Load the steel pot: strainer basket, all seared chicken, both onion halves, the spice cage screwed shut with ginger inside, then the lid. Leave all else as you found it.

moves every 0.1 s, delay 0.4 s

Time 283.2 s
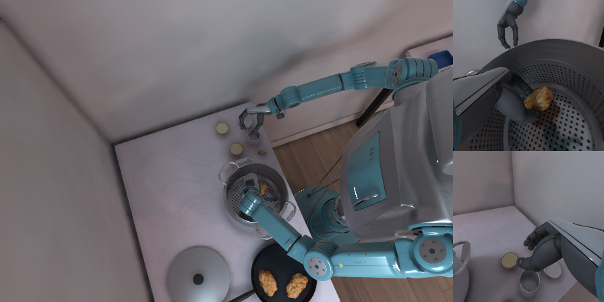C569 R526815393470579446413500549030t515524625i521569625m504569625e632766425 L533826332522598498523493403039t515483624i521429625m504430626e576758263

Lt499505500i500487500m500486500
Lt499505500i500487500m500488500
Lt500505500i500491500m500492500
Lt500502500i500497500
L500500499m500497501
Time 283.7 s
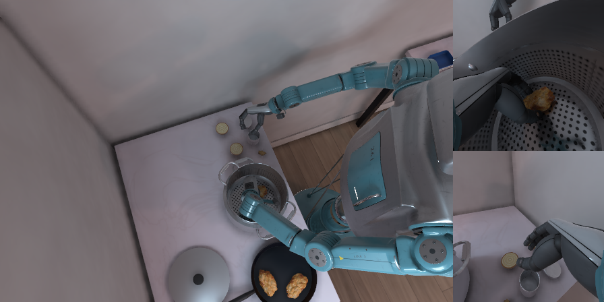C569 R526815393470579446413500548030t515524625i521569625m504569625e632766425 L533834333521598498523493403043t516485624i521428625m504428625e577758268

Li500501500
hold
hold
L500486500
L500469500e494496478
L499455500m500501500
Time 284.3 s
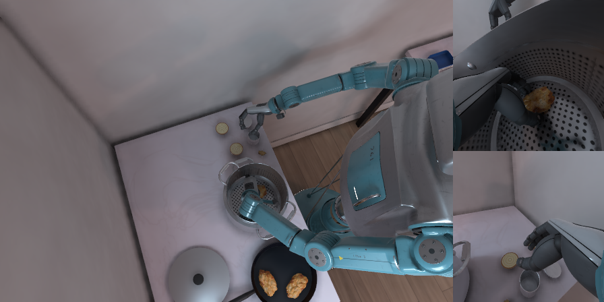C569 R526815393470579446413500548030t515524625i521569625m504569625e632766425 L533835333521598498523493403060t515490624i521416625m504415625e577759268

L500449500m500502500
L500446500
L501446499
L501448493501500494500
L503453486503500488500t500502500i500497500m500498500
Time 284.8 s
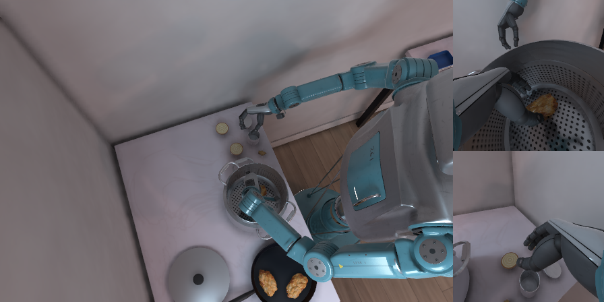C569 R526815393470579446413500548030t515524625i521569625m504569625e632766425 L533821332521598498523493403060t515490624i521416625m504415626e575757261

L505463475504500481500t500505500i500495500m500495500
L506474466505499476500
L509483458508497475500
L512490453510494478500t500501500
L515497448512490487500
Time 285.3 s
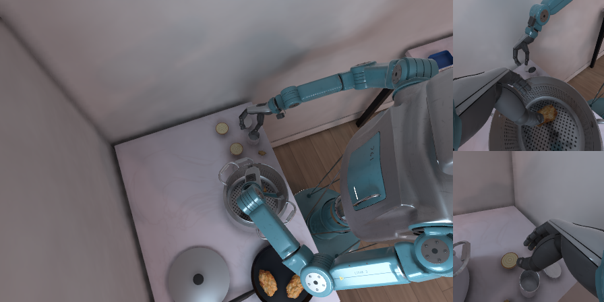C569 R526815393470579446413500548030t515524625i521569625m504569625e632765425 L535794329531595501523494403062t515491624i521415625m504415626e570751252

L517504446514486496500e543512441
L519509445514484503500
L520512446512483506500
L520516449509484507500
L520520451505485508500
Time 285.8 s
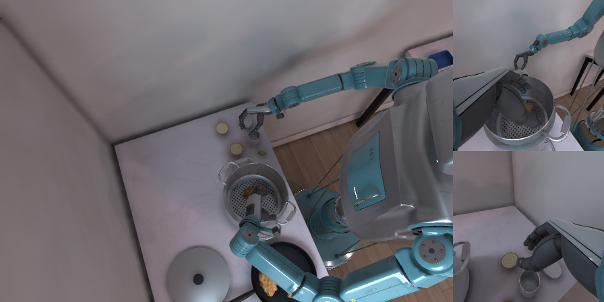C569 R526815393470579446413500548030t515524625i521569625m504569625e632765425 L542787306559578523533503406069t515495624i521412625m504411626e577752236

L520524454499487508500
L520527456494489508500
L520530460489491508500
L520531462486492507500
L519533463484492507500
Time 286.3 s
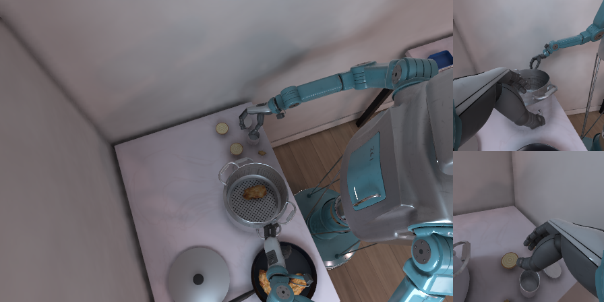C569 R526815393470579446413500548030t515524625i521569625m504569625e632766425 L553795280538578550556523421069t515495624i521412625m504411626e607753210

L519534463483493507500
L519533464483493508500
L518532465484493507500
L516527471487494506500e511486493
L511520478490496505500
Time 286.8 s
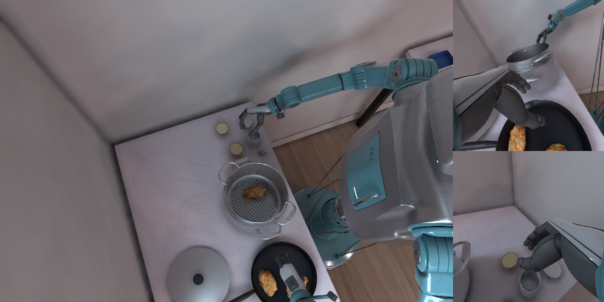C569 R526815393470579446413500548030t515524625i521569625m504569625e632766425 L563812258519592535566514427069t515495624i521412625m504411626e626744199

L506511488494498502500
hold
hold
hold
L500514501500502500500
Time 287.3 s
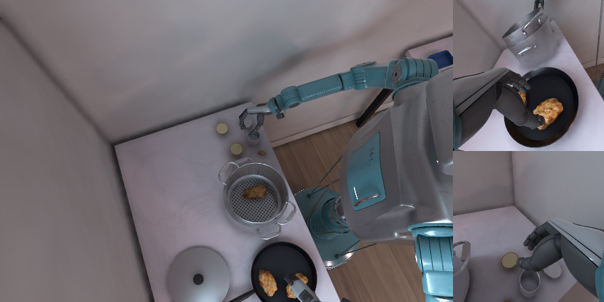C569 R526815393470579446413500548030t515524625i521569625m504569625e632766425 L570826243506599513573505431069t515495624i521412625m504411626e634736195

L501528503500504500500
L502533505500504500500
L502532505500503500500
L502526503
L501519502
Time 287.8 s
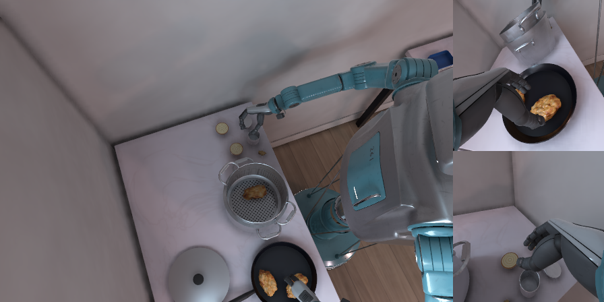C569 R526815393470579446413500548030t515524625i521569625m504569625e632766425 L571830243507599512571504430069t515495624i521412625m504411626e634738195

L501510501
hold
hold
Lt500496500i500503500m500503500
Lt500490500i500509500m500508500
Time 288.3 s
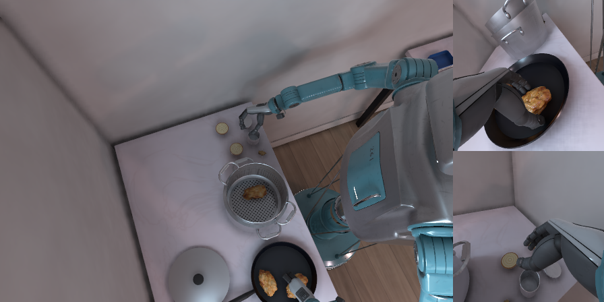C569 R526815393470579446413500548030t515524625i521569625m504569625e632766425 L571843245507599513569504428070t515496624i521412625m504411626e635751204

Lt500487500i500512500m500512500
Lt500487500i500512500m500512500
Lt500488500i500507500m500512500
Lt500489500i500505500m500505500
Lt500501500i500501500
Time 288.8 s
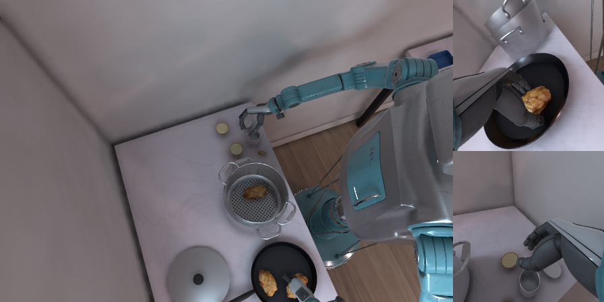C569 R526815393470579446413500548030t515524625i521569625m504569625e632766425 L571843245507599512569503428061t515493624i521418625m504415626e635751204

Lt500496499i500504499m500502499
Lt501491499i500507499m500504499
Lt501488499i500509499m500504499
Lm500504499
Lt501488499m500504499
Lt501488499m500504499
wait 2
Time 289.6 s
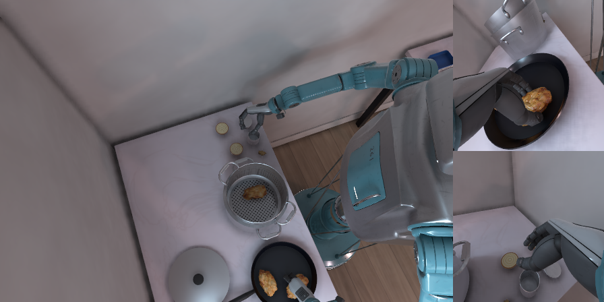C569 R526815393470579446413500548030t515524625i521569625m504569625e632766425 L571843245507599512569503428048t515488624i521425625m504426625e635751204

L500490500t501488499
L500477500m500504499
L498462504t501488499
L496454510
L492452519500501500500
L489454527i500508498m500505499
L488456532499501499500
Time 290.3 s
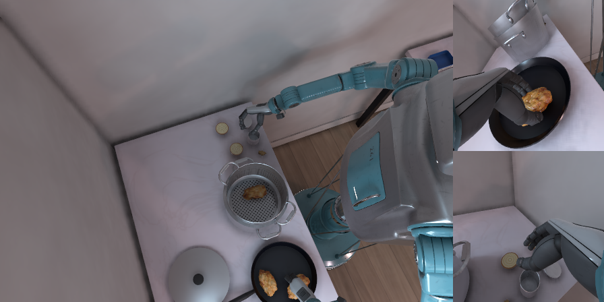C569 R526815393470579446413500548030t515524625i521569625m504569625e632766425 L571837245508599512569503428047t515487624i521425626m504426625e635748202

L487456533i500508499
L486459535500501499500
L485463537
L483467540500500498500
L482470543500500497500t501487499
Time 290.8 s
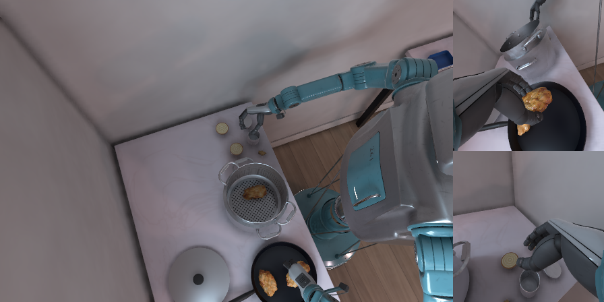C569 R526815393470579446413500548030t515524625i521569625m504569625e632766425 L566813257508599510568502427046t515487624i521425625m504427625e630736194

L481474546501500497500
L480478547501500497500
L479482548500500497500
L479485549500500497500
L479488550
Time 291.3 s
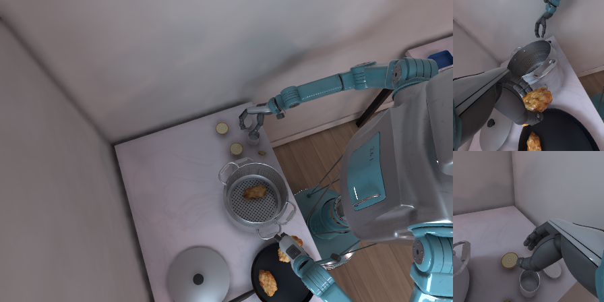C569 R526815393470579446413500549030t515524625i521569625m504569625e632766425 L557795277512599510568500426046t515487624i521425626m504427625e620747201

L479492550501499498500
L480497551500499498500
L480503551500500498500
L480508551500500499500
L482511548500499500500
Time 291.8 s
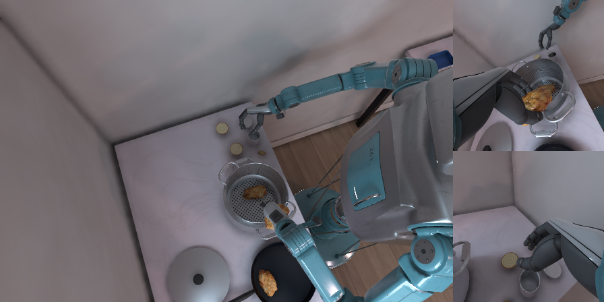C569 R526815393470579446413500549030t515524625i521569625m504569625e632766425 L546787303516598510568497426046t515487624i521425626m504427625e598760223

L486512540499499500500
L489511529
L494507515
hold
hold
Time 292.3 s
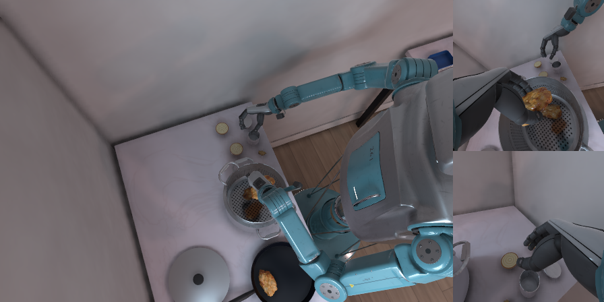C569 R526815393470579446413500549030t515524625i521569625m504569625e632766425 L535790328520598510568493427046t515487624i521425626m504427625e583762248

hold
hold
L500514500
L500529500
L500542500
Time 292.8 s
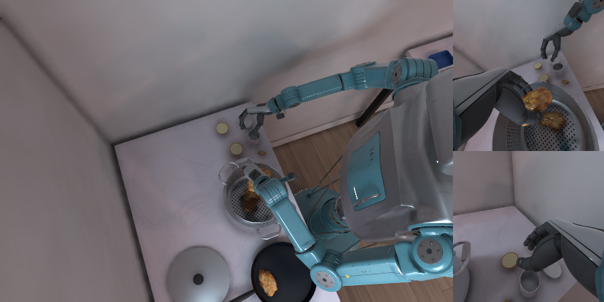C569 R526815393470579446413500548030t515524625i521569625m504569625e632766425 L533792334520598509568493427046t515487624i521425626m504427625e581762255

L500548500
L500551500
L501548500
L501538500
L500528499
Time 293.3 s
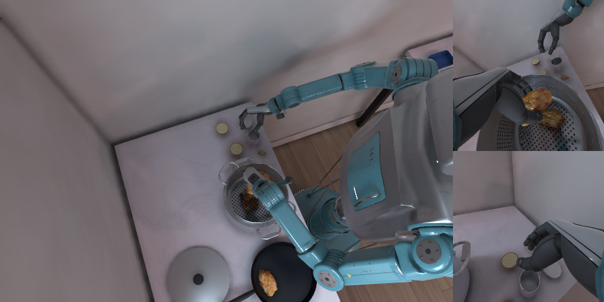C569 R526815393470579446413500548030t515524625i521569625m504569625e632766425 L533805334520598509568493427046t515487624i521425626m504427625e583764256

L499521500
L500517500
L500510500t500491499i499504499m500501499
Lt500498500i500497500m500494500
Lt500503500i500492500m500490500
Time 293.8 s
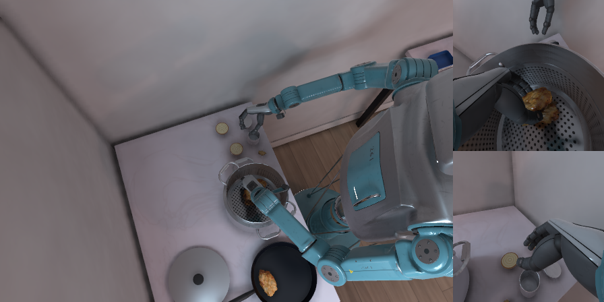C569 R526815393470579446413500548030t515524625i521569625m504569625e632766425 L533826334520598509568493427046t515487624i521425626m504427625e588767259

Li500493500m500491500
Lt500504500i500494500
Lt500502500i500498500m500498500
hold
hold
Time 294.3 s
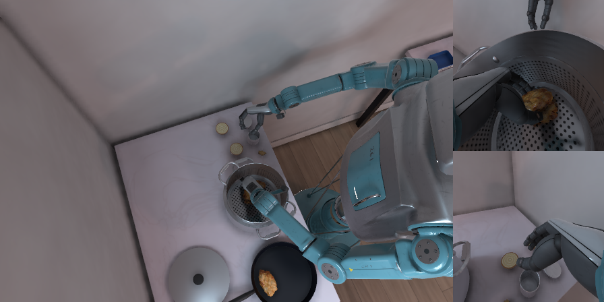C569 R526815393470579446413500548030t515524625i521569625m504569625e632766425 L533830334519598510568494427054t515488624i521419626m504419625e588768261

hold
L500485500
L500467500
L500453500
L500446499
L500443497500499500500
L501445492500497500500t500502500i500498500m500498500
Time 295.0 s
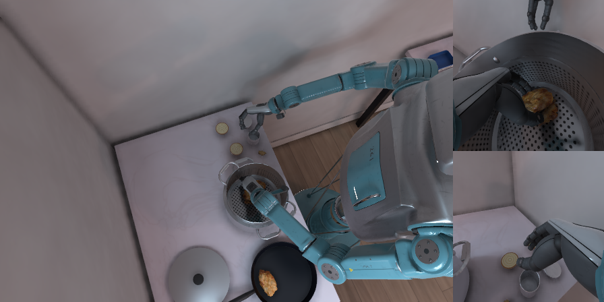C569 R526815393470579446413500548030t515524625i521569625m504569625e632766425 L533828334520598509568493427060t515491624i521416626m504416625e588768260

L502453478500491500500
L504464463501485501500
L506476451501480502500
L507486445501478502500
L508497443501477502500
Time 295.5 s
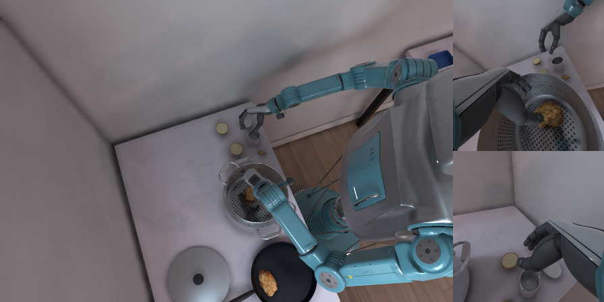C569 R526815393470579446413500548030t515524625i521569625m504569625e632766425 L533800332518598510570494429061t515491624i521415626m504415625e584765254

L508506443501476502500
L508513444501475502500
L508516445501475503500
L508519446501475503500
L508521447500476502500
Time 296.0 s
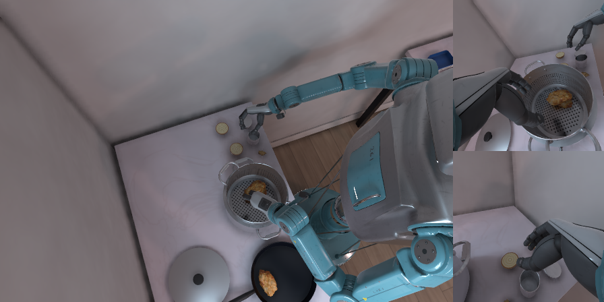C569 R526815393470579446413500548030t515524625i521569625m504569625e632766425 L536788308510598517590498457063t515492624i521414626m504414625e596766236

L508525449499477501500
L507529451499478501500
L507533454498480500500
L507536457497481499500
L506540460496482499500
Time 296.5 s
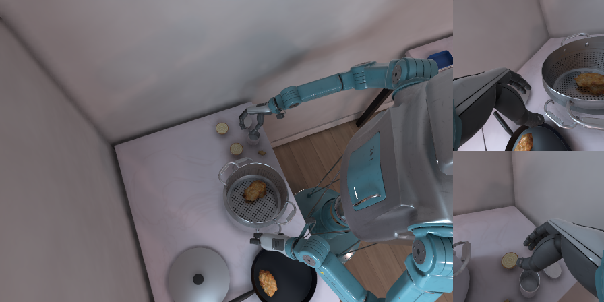C569 R526815393470579446413500548030t515524625i521569625m504569625e632766425 L541797279497598521600503501064t515492624i521414626m504414625e620766221

L505541463496484499500
L505535470497487499500
L504526478498490499500
L502514488
L501505497
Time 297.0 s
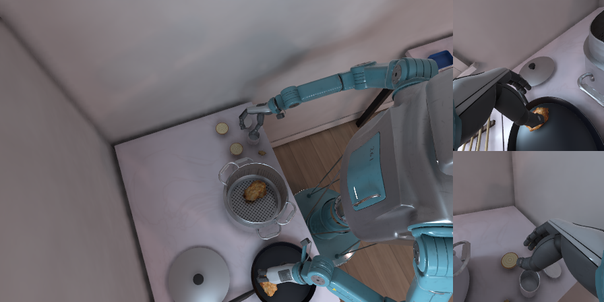C569 R526815393470579446413500548030t515524625i521569625m504569625e632766425 L545814255490598515593504537064t515492624i521414626m504414625e637766221

L500501500499500500500
hold
hold
L498513502500499499500
L496527503500498499500
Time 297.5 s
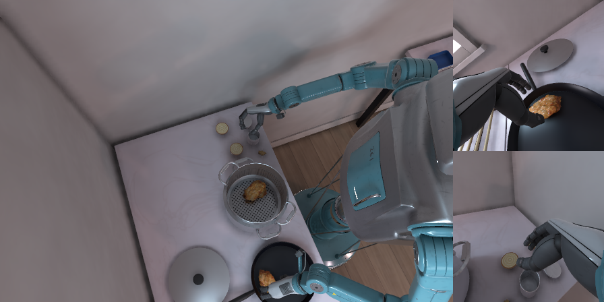C569 R526815393470579446413500548030t515524625i521569625m504569625e632766425 L547826245490599511587504550064t515492624i521414626m504414625e641768225

L495534503
L496532503500499500500
L497526503
L498519502
L499510501
